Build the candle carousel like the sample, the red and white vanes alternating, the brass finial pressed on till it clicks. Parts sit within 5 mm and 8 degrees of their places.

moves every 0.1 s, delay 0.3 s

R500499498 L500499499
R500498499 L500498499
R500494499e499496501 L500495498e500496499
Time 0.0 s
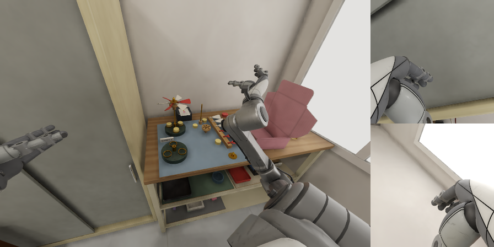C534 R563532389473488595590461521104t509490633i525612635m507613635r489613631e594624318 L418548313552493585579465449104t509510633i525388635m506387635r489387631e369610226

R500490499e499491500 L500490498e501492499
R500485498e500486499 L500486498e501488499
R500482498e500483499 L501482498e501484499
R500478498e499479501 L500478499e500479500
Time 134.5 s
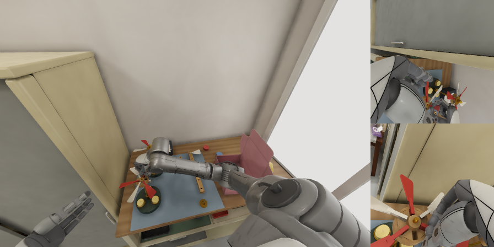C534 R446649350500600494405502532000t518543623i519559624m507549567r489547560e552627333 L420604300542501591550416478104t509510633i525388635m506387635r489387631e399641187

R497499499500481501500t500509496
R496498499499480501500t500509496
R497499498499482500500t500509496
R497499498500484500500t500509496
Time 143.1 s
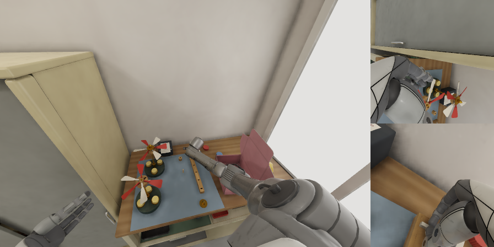C534 R515698433500600500492500600000t518542623i519559624m507547580r489544571e556629330 L420604300542501591550416478104t509510633i525388635m506387635r489387631e399641187

R500497499t500505498m500500497r500500497
R500492498t500506498i501494497m500500497r500500497
R501487498
R501483499t501508497i502492496m500500497r500501497
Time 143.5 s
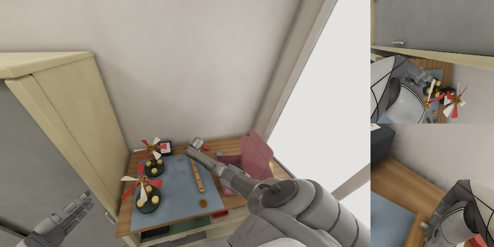C534 R515698433500600500492500600000t518542622i519558624m507547575r489544567e556629330 L420604300542501591550416478104t509510633i525388635m506387635r489387631e399641187

R499478494
R495473484500498500500t501508497m500500497r500501497
R490470473500496500500
R484470463500493500500t501508497m500501498r500501498
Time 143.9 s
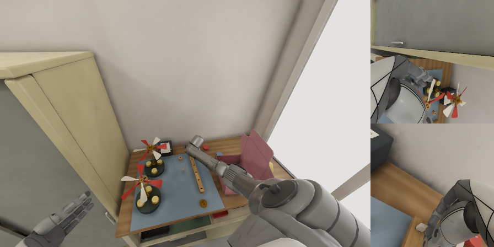C534 R515692432500600500492500600000t518542622i520558624m507547572r489544564e558629330 L420604300542501591550416478104t509510633i525388635m506387635r489387631e399641187

R480470457500491500500e520506486
R478472454500490500500e517504488
R476474454499489500500
R474475455499489500500
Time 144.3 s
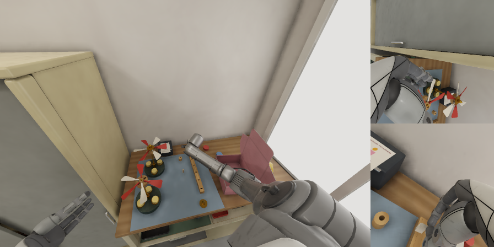C534 R509680420500600501484499599000t518543622i520558624m507548569r489545561e566632325 L420604300542501591550416478104t509510633i525388635m506387635r489387631e399641187

R472476455499489500500
R471476455499490500500
R470477456499490500500
R469477457500489500500
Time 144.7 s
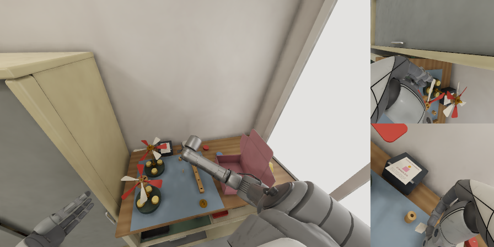C534 R499669402500600502470498595000t518543622i520558624m507548569r489546561e572634319 L420605300542501591550416478104t509510633i525388635m506387635r489387631e399641187

R468478457500489500500e490502503
R466478457499489500500
R465478459499489500500
R464479460500489500500
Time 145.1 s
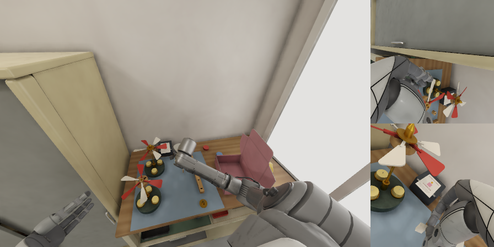C534 R487660384500600503456498590000t518543622i520558624m507548569r489546561e571636317 L420604300542501591550416478104t509510633i525388635m506387635r489387631e399641187

R463479460500489500500
R462479461499490500500
R462481463499491500500
R462483466500492500500
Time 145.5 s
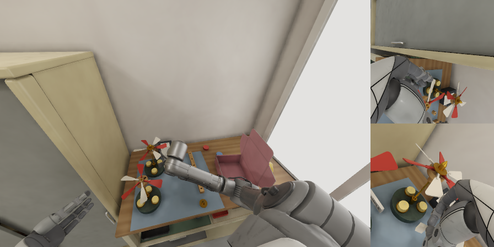C534 R472651367500600503443498582000t518543622i520558624m507548569r489546561e564637318 L420604300542501591550416478104t509510633i525388635m506387635r489387631e399641187

R467487471500494500500
R475493479
R486498488
R495499495
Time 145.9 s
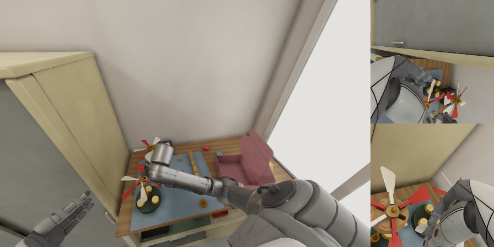C534 R455643352500600503433498574000t518543622i520558624m507548569r489546561e550638320 L420604300542501591550416478104t509510633i525388635m506387635r489387631e399641187

hold
R502499500500499500500
hold
hold
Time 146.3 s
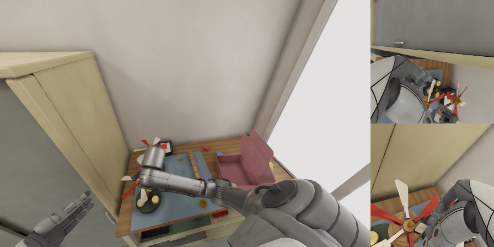C534 R450643348500600503432498573000t518543622i520558624m507548569r489546561e542638320 L420604300542501591550416478104t509510633i525388635m506387635r489387631e399641188

hold
hold
R502500499
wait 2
R501499500
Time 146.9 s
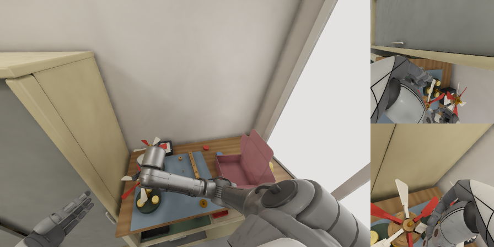C534 R450643348500600503431498573000t518543622i520558624m507548569r489546561e542638320 L420604300542501591550416478104t509510633i525388635m506387635r489387631e399641187

hold
R501500500
R501503500501501501500t503508497i500492496m500501499r500501499e504499501
R501506500502501502500t503508497
R501507500t503508497
R501506499t503508497
Rt503508497
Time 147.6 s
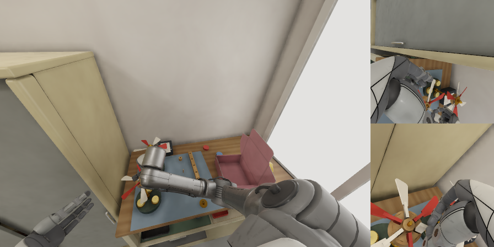C534 R450643348500600503432498573000t518543622i520558624m507548568r489546560e543638320 L420604300542501591550416478104t509510633i525388635m506387635r489387631e399641187

Rt503508497
Rt503508497
Rt503508497
R501500499501500501500t503507497
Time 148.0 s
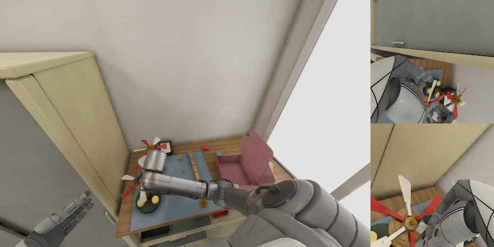C534 R450646348499600504432496573000t518543622i519558625m507549568r489547560e545639319 L420604300542501591550416478104t509510633i525388635m506387635r489387631e399641187

R503501498506500507500t503507497
R505502496511500513500
R505504495509499511500
R504507497
